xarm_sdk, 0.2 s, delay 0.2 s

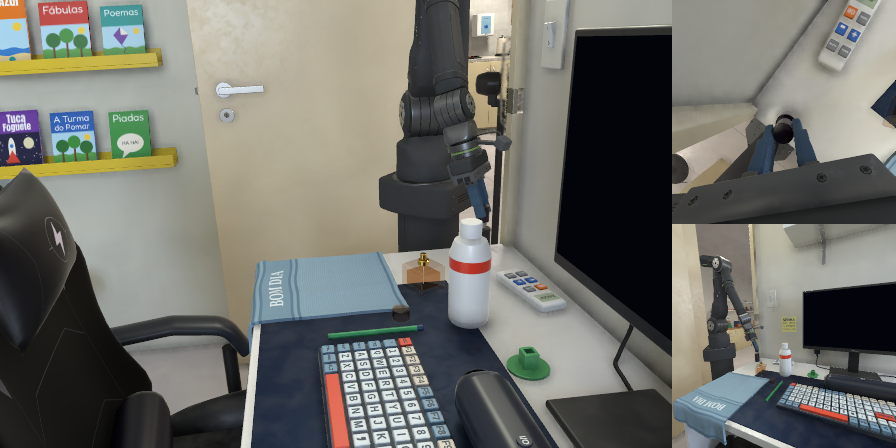R 208 254 100, -4 30 -95, 99 13 0, 25. Camera 1224 712 464, -71 -62 -33, -64 77 -5
arm.set_servo_cartesian([208.2, 254.2, 100.5, 180.0, -17.9, 97.4])
arm.set_gripper_position(193)

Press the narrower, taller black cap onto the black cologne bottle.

arm.set_servo_cartesian([208.3, 253.6, 83.4, 179.9, -17.9, 97.4])
arm.set_gripper_position(0)
